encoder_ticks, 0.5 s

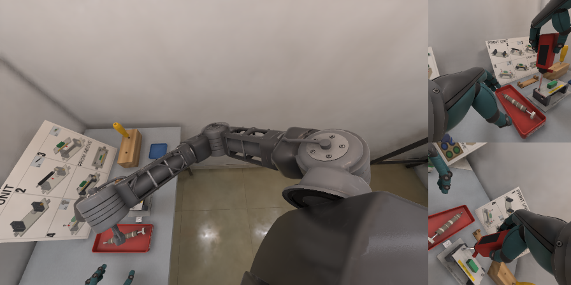R joints 51 15 -63 106 19 -88 19, 527 32 1053, 25 -29 -93, 75 66 0, 38, tips 18 19 124, 21 72 126, 4 71 125, -13 69 121. L joints -11 64 -32 137 -11 -47 103, 409 188 962, 32 -44 -84, -94 -27 -22, 72, tips 15 -3 124, 21 -90 125, 4 -90 125, -13 -91 121. Torso joints 445. Camera 189 -59 1591, 21 -43 -88, -90 -44 0
2624,2218,1337,3252,2269,1048,2270,38,18,19,124,21,72,126,4,71,125,-13,69,121,1921,2780,1680,3611,1925,1512,3220,72,15,-3,124,21,-90,125,4,-90,125,-13,-91,121,445

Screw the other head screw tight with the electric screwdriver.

2623,2218,1336,3251,2267,1051,2270,23,17,27,123,21,68,125,4,67,124,-13,68,121,1921,2780,1680,3610,1926,1512,3220,72,15,-3,124,21,-90,125,4,-90,125,-13,-91,121,445
